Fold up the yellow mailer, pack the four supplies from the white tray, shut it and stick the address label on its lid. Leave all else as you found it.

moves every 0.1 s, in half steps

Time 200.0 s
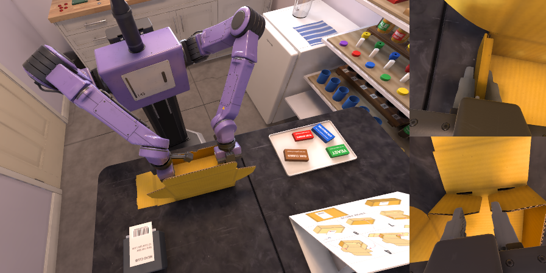C559 R457670309503600491473509596039e395574351 L514683315513584447403500477013e530586406

hold
L507534495
hold
hold
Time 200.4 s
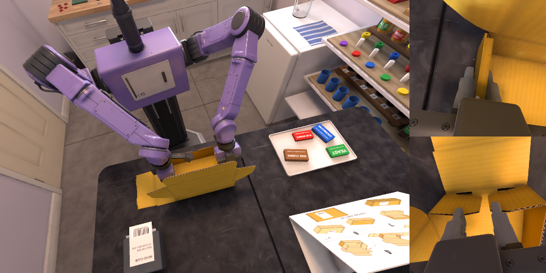C559 R457670309503600491473509596039e395574351 L514683315513584448403500477013e530586406

hold
hold
hold
hold
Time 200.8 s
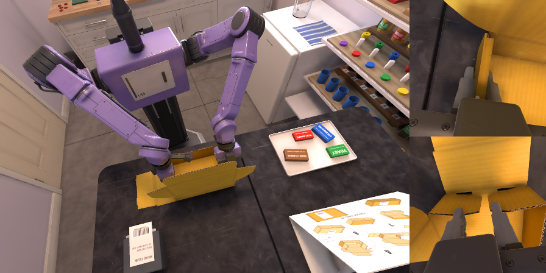C559 R457670309503600491473509596039e395574351 L514683315513584448403500477013e530586406

hold
hold
R501506498 L507524495
R495490497 L507518495
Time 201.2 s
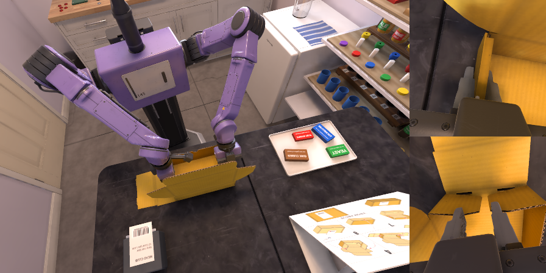C559 R457670309503600492473509596039e395574351 L514683315512585448403500477013e530586406

R465466489e460482505
R433448479502496501514e430472505
R415454471502482501500e414476496
R416476469502466504500e417488484
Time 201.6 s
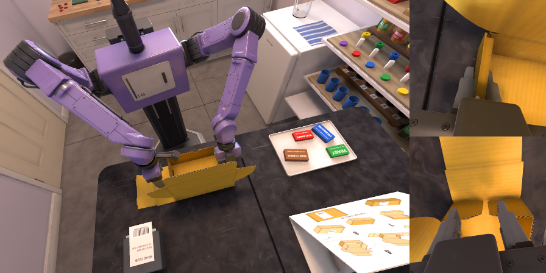C559 R446663306503600492468508594054e385570352 L514683315512585448403500477013e530586406

R427502467502446504500e423506469
R436516467501434505500e427518462
R440528467501428505500e431528460
R440530467501428505500e433534461
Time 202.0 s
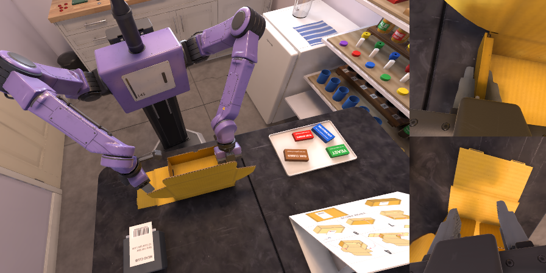C559 R434665301503600494434506575054e372572347 L514683315512585448403500477013e530586406

R440532467504428505500
R440532467502428504500
R440532467502426504500
R439532469501426505500e438542471
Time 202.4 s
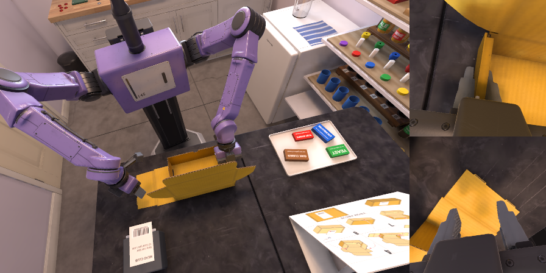C559 R423670296503600497409504540054e360579341 L514683315512585448403500477013e530586406

R439532469501426505500e439546474
R440534467501428505500e442548476
R444534469502428504500
R448536470502430504500
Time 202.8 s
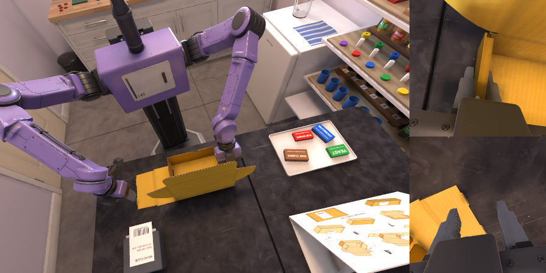C559 R412675292502600499400502498054e350587337 L514683315512585448403500477013e530586406

R459542476502446504500
R469550482501464503500
R485558489
R496560495e502526485
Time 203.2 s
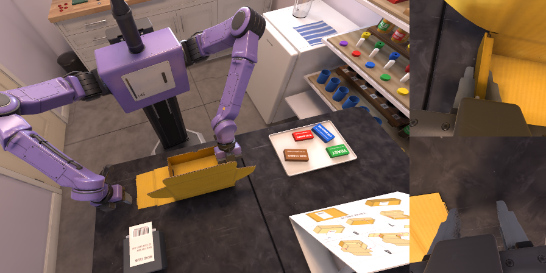C559 R407683289501600500403501477054e346592335 L514683315512585448403500477013e530586406

R502542497e503520488
R504522498
hold
hold
hold
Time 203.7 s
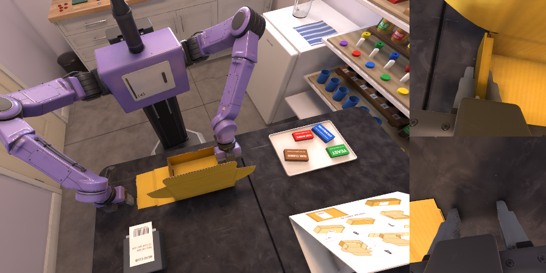C559 R407687289500600500403500477054e346595333 L514683315512585448403500477013e530586406

hold
R505504496
R506506494
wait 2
R506504494500498500500
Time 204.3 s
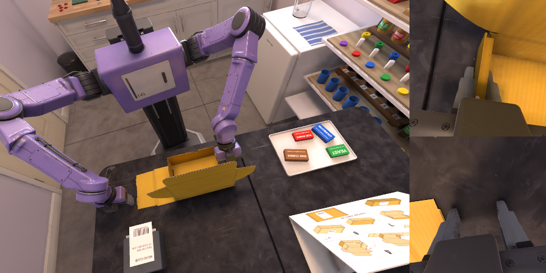C559 R407687289500600500403500477054e347595333 L514683315512585448403500477013e530586406

R507502495
R515502495
R523502497
R526502499
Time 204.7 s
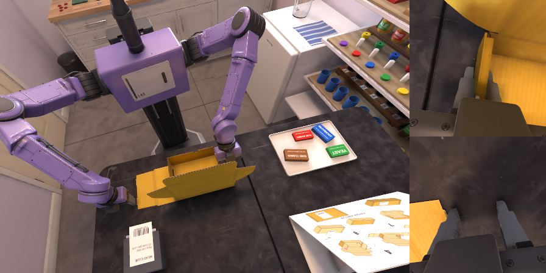C559 R409687289500600500403500476054e348595332 L514683315512585448403500477013e530586406

R523502500
R517502498
R514502499
R514498499
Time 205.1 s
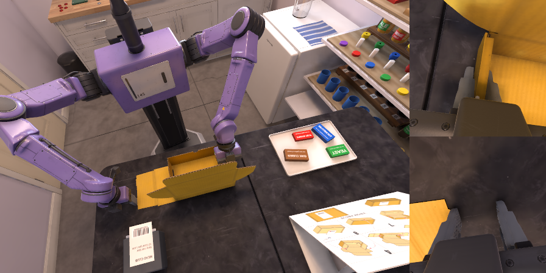C559 R410687289500600500403500476053e350594332 L514683315513585448403500477013e530586406

R514494499
R514488499
R515484502
R517478503
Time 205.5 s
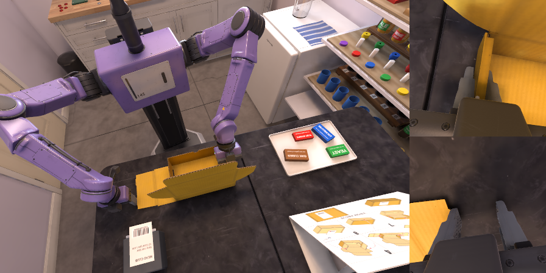C559 R411686289499600500403499476052e351593332 L514683315513585448403501476013e530586406

R521474503
R526468503
R529464506
R537462508e509488505 L503516495
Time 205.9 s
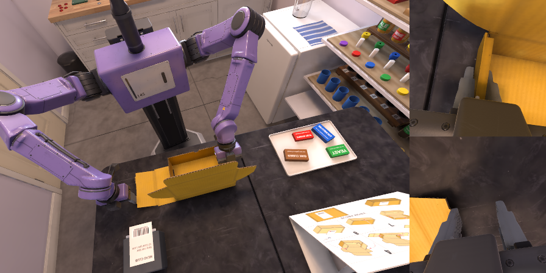C559 R413679289499600500403499476052e351591334 L515683315513585448403501476013e530586406

R543460509e511488504
R550464510
R550470510
R543482509
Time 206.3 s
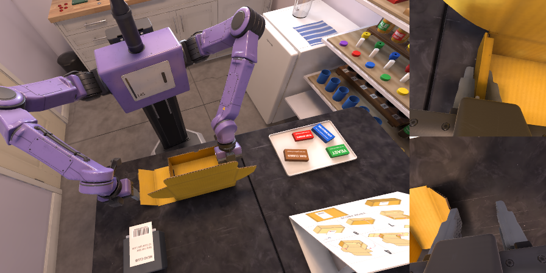C559 R419672291500600500403500476053e354588334 L515683315513585448403500476013e530586406

R527498504
R485516494
R447534483 L503516495496500500500
R432562478e453532493
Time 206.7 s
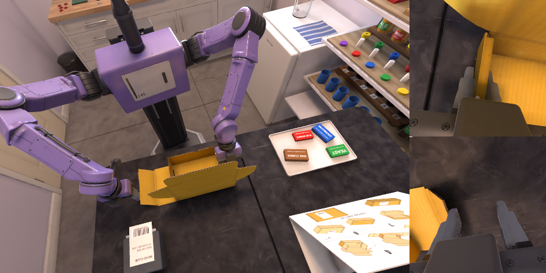C559 R416675290500600500403500476054e353588335 L515683315513585448403500476013e530586406

R444580481e464540486
R468568488
R487538495
hold
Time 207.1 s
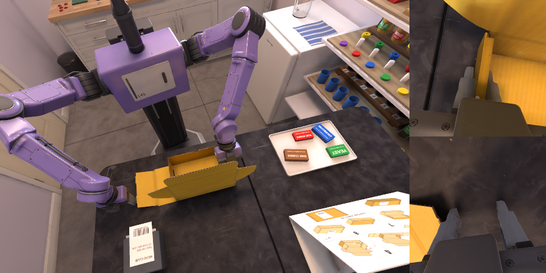C559 R410684289500600500403500476054e348594333 L515683315513585448403500476013e530585406

R501502498
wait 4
R500502496
hold
hold
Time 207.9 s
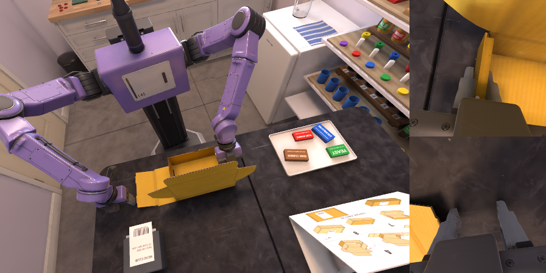C559 R409684289500600500403500476054e348594333 L515683315513585448403500476013e530585406

R518496501502498497500
R535490504502498492500
R544478505507498481500
R543468506508500470500
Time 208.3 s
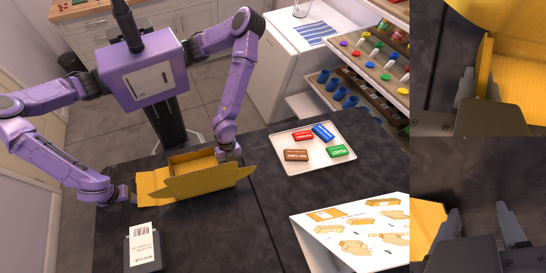C559 R414682289507600502403507475053e348594333 L515683315513585448403500476013e530585406

R551464509512500460500
R557464513513500459500
R562456513510500467500e477518500
R560442512504500477500
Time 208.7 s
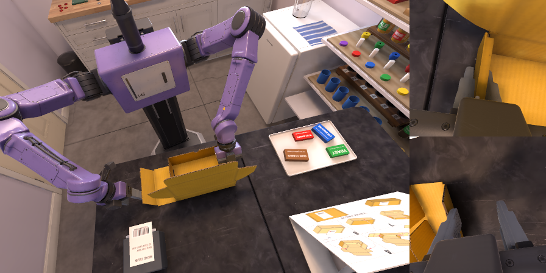C559 R421676291527596507407527476054e342597334 L515683315513585449403500476013e530585406

R560426512490500494500
R563418511473502507503
R569418513455504518503
R574426516443506522508e578402548
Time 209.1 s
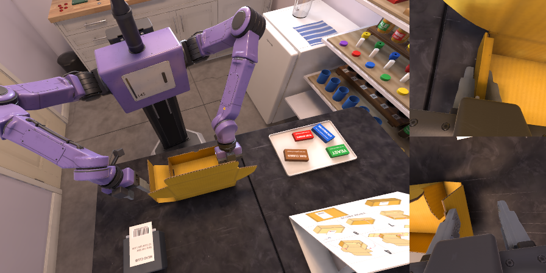C559 R433660294524597490406521473057e348588337 L515683315512585448403500476013e530586406

R581442520440508523500e602404555
R587460521441510521511e623414563
R594486522449508512500e624434557
R594510522461506503508e614460543
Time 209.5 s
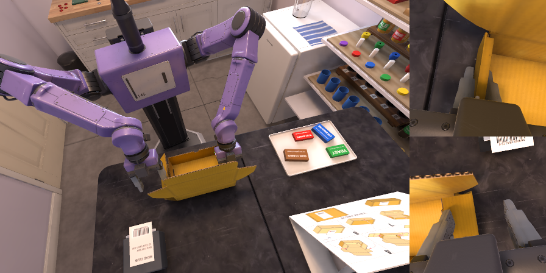C559 R448654298511590457403500475081e367573346 L515683315513585448403500476013e530586406

R585534522478502499500
R570552515490500497503
R551564511
R534570506
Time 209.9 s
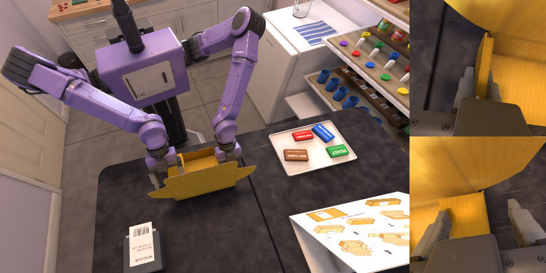C559 R459660300512586451403500476084e383571349 L515683315513585448403500476013e530585406

R520570502e539524486
R510568499
R507560500
R507550500502498501486
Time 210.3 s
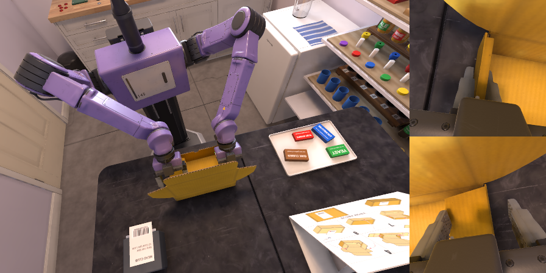C559 R461672301513586451403500476081e389575347 L515683315513585448403500476013e530586406

R507540500
R502536497502500501482
R494534494
R488532493502500501485
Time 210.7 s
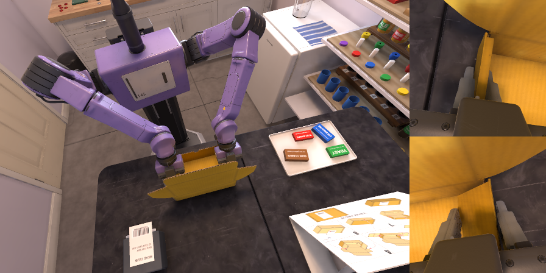C559 R461678301512586451403500476040e393577346 L515683315513585448403500476013e530586406

R486528492
R486524492500500500490e499504495
R486518492494500499483e503498502
R486518492489500498490e512494512
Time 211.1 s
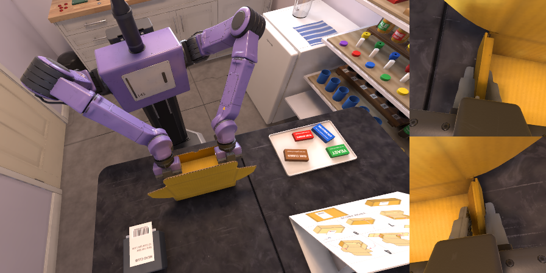C559 R459680301514585450403501475021e392577346 L514683315513585448403500476013e530586406

R491522495491500499494
R493526496495500501497
R496526495
R496522495
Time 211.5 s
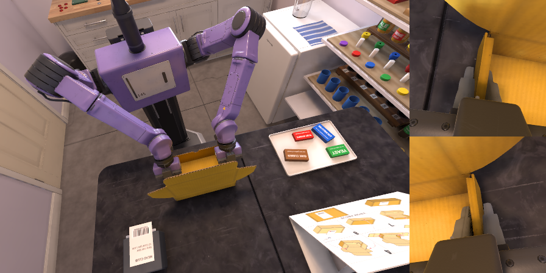C559 R458682301514584447403501475018e395577347 L515683315512585448403500476013e530586406

R496522495
R497518494
R497512494
R497504494497500501500
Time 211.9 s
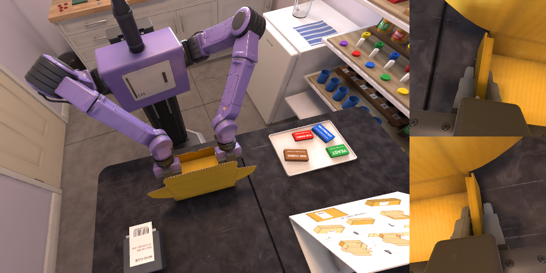C559 R458683301513585449403500475018e395577347 L515683315512585448403500476013e530586406

hold
R500502493496500500492
R500504493
hold
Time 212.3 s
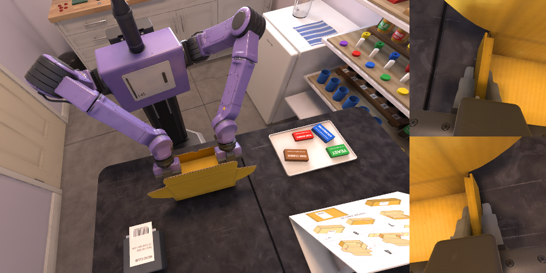C559 R458682301513585448403500476015e395577347 L514683315512585448403500476013e530586406

R500504493497498498494
hold
hold
hold
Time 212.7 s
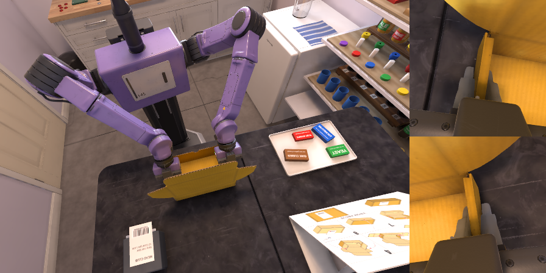C559 R458682301513584448403500476013e394577347 L514683315512585448403500476013e530586406

hold
hold
R501508494
R501516494
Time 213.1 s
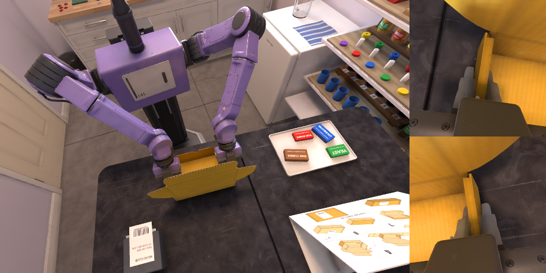C559 R458682301513584448403500476013e395577347 L514683315512585448403500476013e530586406

R501524494
R501528494
R501530494
hold
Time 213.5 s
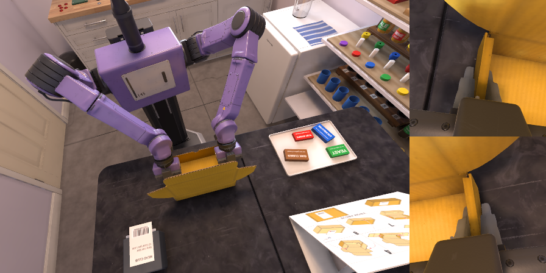C559 R458682301513584448403500476013e395577347 L514683315513585448403500476013e530586405

R501532494
hold
R501530494
hold
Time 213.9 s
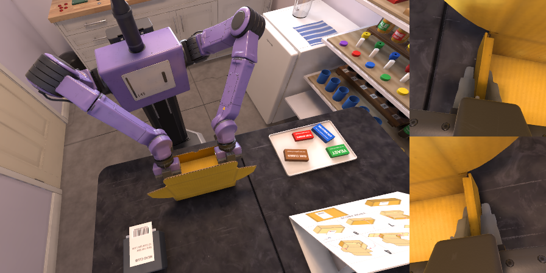C559 R458683301513584448403500476013e395577347 L514683315513585448403500476013e530586405

hold
hold
hold
R501530494498498499514
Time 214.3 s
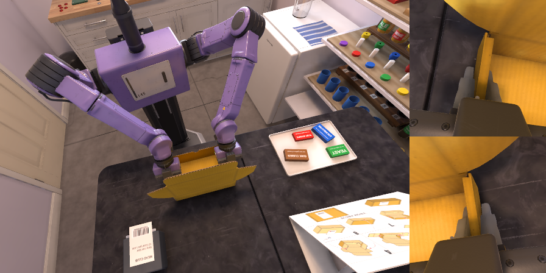C559 R458683301513584448403500476015e395577347 L514683315513585448403500476013e530586406

R501530494498498499505
hold
hold
hold
R498526492
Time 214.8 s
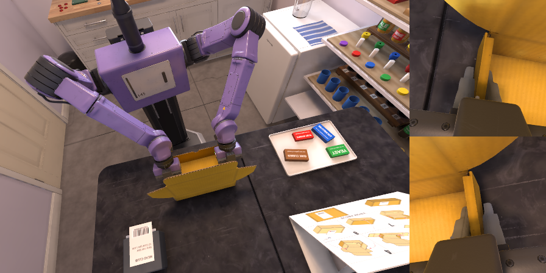C559 R458683301515585450403502475019e394577347 L514683315512585448403500476013e530586406

R498528492
hold
R498530492
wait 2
R498512492
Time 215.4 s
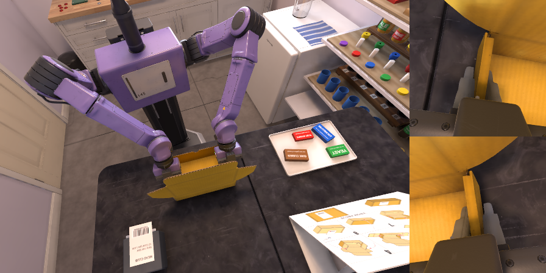C559 R458684301515586450403502475019e394578346 L514683315512585448403500476013e530586406

R500496493
R500492493492502502500
R500494493492502502491
hold
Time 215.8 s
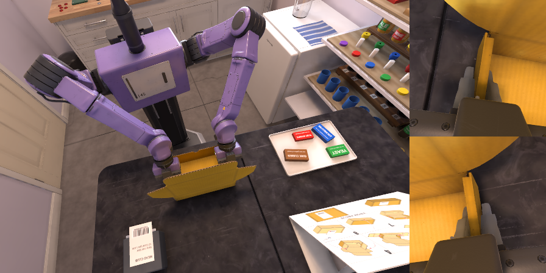C559 R458683301513585449403500476013e394577347 L514683315512585448403500477013e530586406

hold
hold
R503500495496500500496
hold
hold
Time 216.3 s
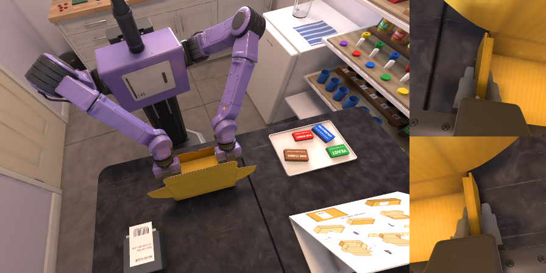C559 R458683301512585449403500476013e395577348 L514683315512585448403500477013e530585406

hold
R503506495
R503516495
R503524495
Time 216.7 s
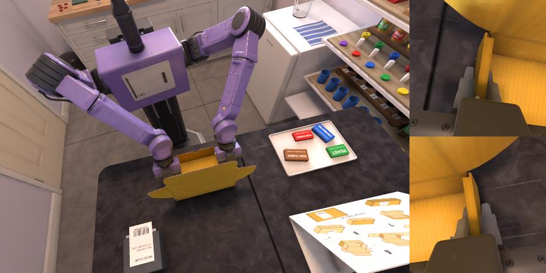C559 R458683301513585448403500476013e395577348 L514683315513585448403500476013e530586406

R503528495
R503532495
hold
hold
